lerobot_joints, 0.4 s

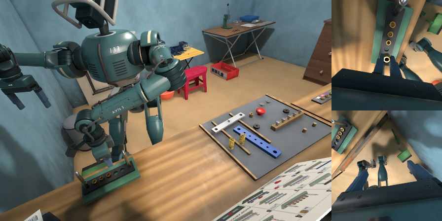R joints 127 66 -103 126 -66 98 -119, 329 -255 310, 0 0 -100, 0 -100 0, 110. L joints 94 19 -106 91 94 -75 11, 462 45 113, 0 0 -100, -86 -51 1, 16. Torso joints 329. Base. Camera 826 359 623, -79 -13 -60, -7 99 -13
{"right_j1.pos": 127.3, "right_j2.pos": 65.7, "right_j3.pos": -103.3, "right_j4.pos": 126.5, "right_j5.pos": -65.5, "right_j6.pos": 97.9, "right_j7.pos": -119.4, "right_grip.pos": 100, "left_j1.pos": 93.8, "left_j2.pos": 19.2, "left_j3.pos": -106.5, "left_j4.pos": 91.0, "left_j5.pos": 93.8, "left_j6.pos": -74.6, "left_j7.pos": 11.3, "left_grip.pos": 15, "t1.pos": 329.4, "forward.pos": 0.0, "left.pos": 0.0, "turn_left.pos": 0.0}

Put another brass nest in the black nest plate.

{"right_j1.pos": 127.3, "right_j2.pos": 65.8, "right_j3.pos": -103.3, "right_j4.pos": 126.5, "right_j5.pos": -65.5, "right_j6.pos": 97.9, "right_j7.pos": -119.4, "right_grip.pos": 100, "left_j1.pos": 88.7, "left_j2.pos": 18.3, "left_j3.pos": -108.6, "left_j4.pos": 88.8, "left_j5.pos": 89.2, "left_j6.pos": -70.7, "left_j7.pos": 11.3, "left_grip.pos": 8, "t1.pos": 329.4, "forward.pos": -0.1, "left.pos": 0.2, "turn_left.pos": 0.0}
